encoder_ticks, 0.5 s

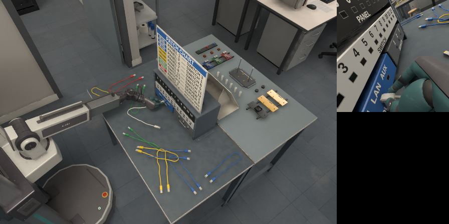R joints 7 75 185 -70 -47 168, 831 -228 62, 87 -23 -43, -31 -94 -13, 0, tips 12 43 120, 16 64 123, 7 32 70, -8 29 64, -17 31 56. Torso joints 704. Base. Camera 62 -990 1400, 44 40 -80, 67 -74 0
2124,2898,185,1253,1516,3955,0,12,43,120,16,64,123,7,32,70,-8,29,64,-17,31,56,704,0,0,2048

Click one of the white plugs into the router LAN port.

2129,2881,177,1170,1543,3958,0,22,79,94,25,16,96,7,32,70,-9,28,63,-17,31,57,704,0,0,2048
